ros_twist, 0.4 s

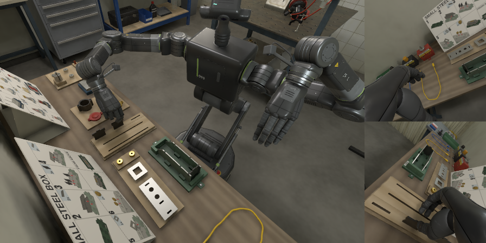R 508 -205 939, 0 1 -100, 19 98 1, 14, tips 15 32 125, 24 61 126, 7 61 125, -10 40 66, -22 39 60. L 372 339 1158, 0 0 -100, -100 0 0, 96, tips 15 12 123, 21 -106 124, 4 -106 125, -13 -107 122, -28 -104 102. Base. Camera 837 361 1598, -55 -37 -75, -60 80 4

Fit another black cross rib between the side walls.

right_twist: {linear: {x: 0.000, y: -0.009, z: -0.003}, angular: {x: 0.00, y: 0.00, z: 0.00}}
right_gripper: {position: 0.014}
right_thumb: {thumb_x: 0.000, thumb_y: 0.000, thumb_z: 0.000}
right_index: {index_x: 0.000, index_y: 0.000, index_z: 0.000}
right_middle: {middle_x: 0.000, middle_y: 0.000, middle_z: 0.000}
right_ring: {ring_x: 0.000, ring_y: 0.000, ring_z: 0.000}
right_little: {little_x: 0.000, little_y: 0.000, little_z: 0.000}
left_twist: {linear: {x: 0.000, y: 0.001, z: 0.000}, angular: {x: 0.00, y: 0.00, z: 0.00}}
left_gripper: {position: 0.096}
left_thumb: {thumb_x: 0.000, thumb_y: 0.000, thumb_z: 0.000}
left_index: {index_x: 0.000, index_y: 0.000, index_z: 0.000}
left_middle: {middle_x: 0.000, middle_y: 0.000, middle_z: 0.000}
left_ring: {ring_x: 0.000, ring_y: 0.000, ring_z: 0.000}
left_little: {little_x: 0.000, little_y: 0.000, little_z: 0.000}
cmd_vel: {linear: {x: 0.000, y: 0.000}, angular: {z: 0.000}}
